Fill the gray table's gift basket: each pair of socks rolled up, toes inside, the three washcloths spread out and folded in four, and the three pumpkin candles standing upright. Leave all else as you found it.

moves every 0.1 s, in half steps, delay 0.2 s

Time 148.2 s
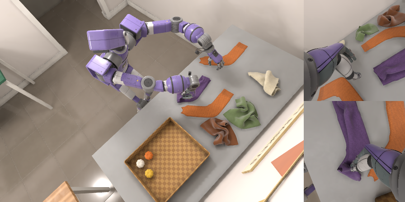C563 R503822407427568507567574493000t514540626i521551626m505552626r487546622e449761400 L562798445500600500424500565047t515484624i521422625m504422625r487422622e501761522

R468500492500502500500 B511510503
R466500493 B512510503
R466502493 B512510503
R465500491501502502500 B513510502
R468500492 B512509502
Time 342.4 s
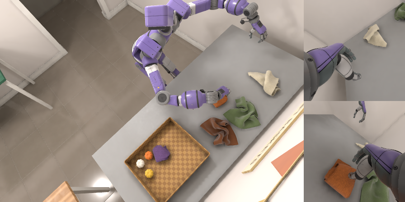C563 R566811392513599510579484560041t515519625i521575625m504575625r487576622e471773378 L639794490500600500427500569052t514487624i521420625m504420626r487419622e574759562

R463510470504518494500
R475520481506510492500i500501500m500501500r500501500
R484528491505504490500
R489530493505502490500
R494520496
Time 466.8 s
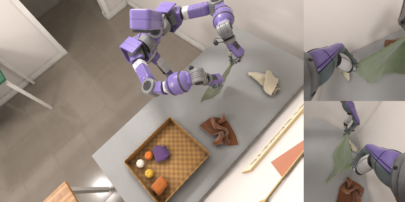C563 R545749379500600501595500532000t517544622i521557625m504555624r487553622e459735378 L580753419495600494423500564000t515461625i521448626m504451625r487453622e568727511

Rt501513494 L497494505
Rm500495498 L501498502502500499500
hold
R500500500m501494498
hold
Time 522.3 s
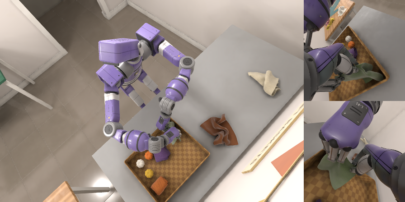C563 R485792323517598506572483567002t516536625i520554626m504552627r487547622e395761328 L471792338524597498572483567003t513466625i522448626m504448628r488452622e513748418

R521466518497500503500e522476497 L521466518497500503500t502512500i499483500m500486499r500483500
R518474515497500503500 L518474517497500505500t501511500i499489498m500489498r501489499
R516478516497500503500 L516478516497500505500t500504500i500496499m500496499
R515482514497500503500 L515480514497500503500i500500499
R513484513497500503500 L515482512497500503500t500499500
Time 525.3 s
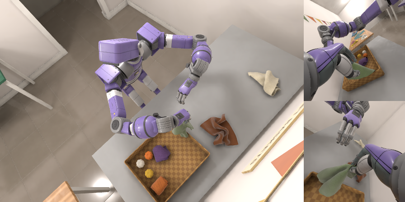C563 R499762337508600505578491562002t516536625i520554626m504552626r487547622e412746328 L502763371480592467564538567032t515476624i521430625m504430625r488429622e536757468

R505490509500502500500e500486500 L530508515505480526500
R507492508500502500500e498488501 L530508513506478525500
R504492507500502500500e504492501 L528510514506476525500
R505492509500502500500 L528510514506476525500
R505490509500502500500 L528510514506478525500
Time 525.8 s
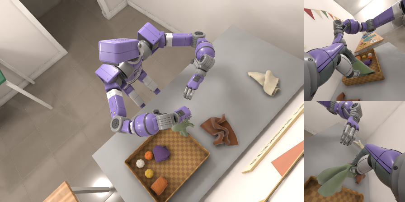C563 R500758339507600505580491560002t516536625i520554626m504552626r487547622e413743328 L510763376465586463542550576032t515476624i521430625m504430625r488429622e535761479

R505490509500502500500 L526510514506478525500
R507492508 L528510514506476525500e494498540
R505492509500502500500 L528510514506476523500
R504492507 L528510514506478523500
R504492507500502500500 L526510514506478525500
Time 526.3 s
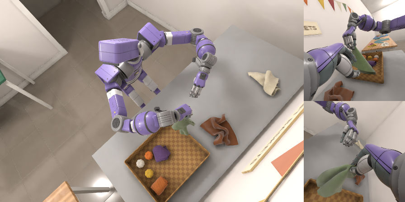C563 R502756342507600505580491559002t516536625i520554626m504552626r487547622e415742329 L517765380454579459513551585032t515476624i521430625m504430625r488429622e534762489

R507492508 L526510514506476525500
R507492508500502500500 L526512514506476525500
R505490509500502500500 L526512514506476525500
R505490509500504500500 L528510514506478525500
R505492509 L526510514506478523500
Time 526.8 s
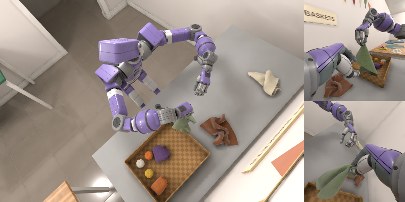C563 R503754344507600505581491557002t516536625i520554626m504552626r487547622e416740329 L523767383447570453483546587032t515476624i521430625m504430625r488429622e532762497

R504492507 L525510513506476523500
R505492509500502500500 L526510514506476525500
R507492508 L526510514505478526500
R507492508500502500500 L526510514504478524500
R505490509500502500500 L526510514506476523500
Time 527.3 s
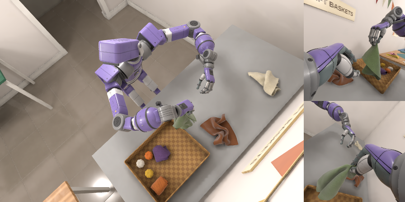C563 R504751346507600505583491555002t516536625i520554626m504552626r487547622e417739330 L530770386442560445456534583032t515476624i521430625m504430625r488429622e530760504

R505490509 L526510514506476525500
R505492509500502500500 L524510515506478525500
R504492507 L524510515506478525500
R504492507500502500500 L523508513506476523500
R504492507500502500500 L523510513505478521500
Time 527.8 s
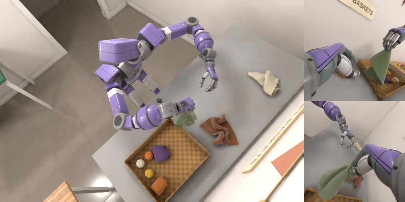C563 R506749348507600505584491554002t516536625i520554626m504552626r487547622e419738330 L537772390442550436434518573032t515476624i521430625m504430625r488429622e528757510

R504494507500502500500 L518508511505484520500
R504496505 L513506508504488513500
R503496503 L508504506503492509500
hold
hold
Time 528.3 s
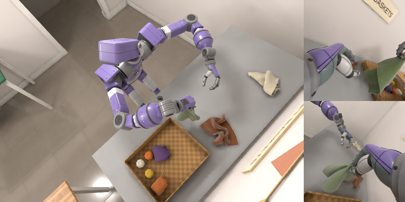C563 R507747350507600505584491553002t516536625i520554626m504552626r487547622e420737331 L542774393445543428421501561032t515476624i521430625m504430625r488429622e526754513

hold
hold
hold
hold
hold
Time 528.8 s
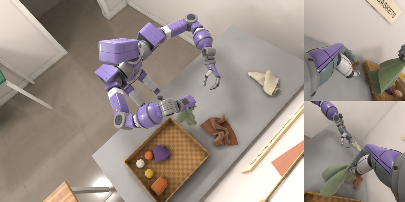C563 R507747350507600505584491553002t516536625i520554626m504552626r487547622e420736331 L543774393445542428420499560032t515476624i521430625m504430625r488429622e526754514

B500503500
B499508501
L503500501 B498514502
B498519503
B498524503
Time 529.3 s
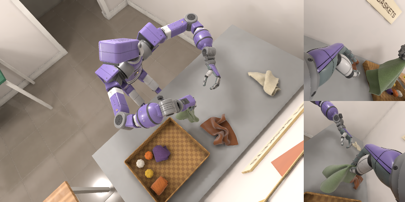C563 R508747351508600505584491553002t516536625i520554626m504552626r487547622e421737332 L543774394446542428420499560032t515476624i521430625m504430625r488429622e527754515

B498528504
B497531504
B496534504
B496536505
B496538505
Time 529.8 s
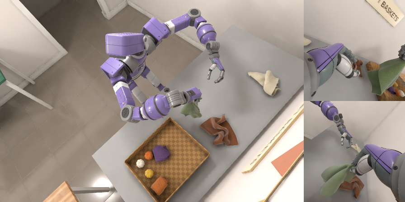C563 R517747362507600505584491554002t516536625i520554626m504552626r487547622e430737342 L552774406446542427419499559032t515476624i521430625m504430625r488429622e534754526

B496538505
B496538505
B496538505
B497536505
B497534505
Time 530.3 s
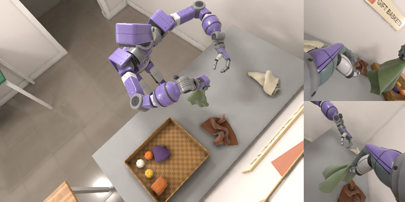C563 R530747380507600505583491555002t516536625i520554626m504552626r487547622e444737358 L564774424448542426418499557032t515476624i521430625m504430625r488429622e544754544

B497531505
B497528504
B497524503
B498520502
B499515502
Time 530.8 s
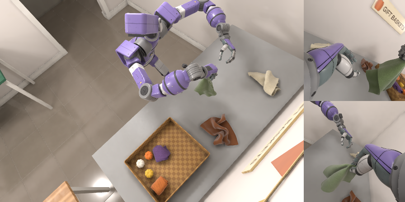C563 R542747396507600505582491557002t516536625i520554626m504552626r487547622e456736373 L575774441449542425417499556032t515476624i521430625m504430625r488429622e553754560

B499509501
hold
R497500499
hold
hold
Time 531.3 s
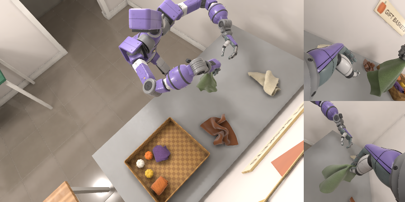C563 R546747402507600505582491557002t516536625i520554626m504552626r487547622e460736379 L579774447449542425417499556032t515476624i521430625m504430625r488429622e556754567

hold
hold
hold
hold
hold
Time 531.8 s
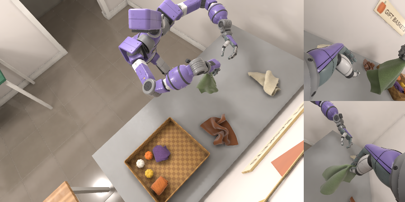C563 R546747402507600505582491557002t516536625i520554626m504552626r487547622e460737378 L579774447449542425417499556032t515476624i521430625m504430625r488429622e556754566

hold
hold
hold
hold
hold
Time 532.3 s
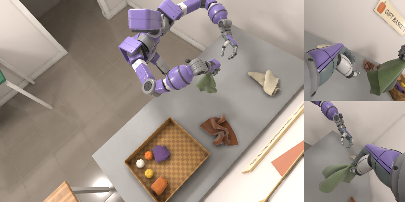C563 R546747402507600505581491557002t516536625i520554626m504552626r487547622e460737378 L579774447449542425417499556032t515476624i521430625m504430625r488429622e556754566

hold
hold
hold
hold
hold
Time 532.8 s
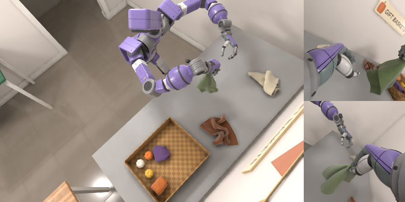C563 R546747402507600505581491557002t516536625i520554626m504552626r487547622e460737378 L579774447449542425417499556032t515476624i521430625m504430625r488429622e556754566

hold
hold
hold
hold
hold
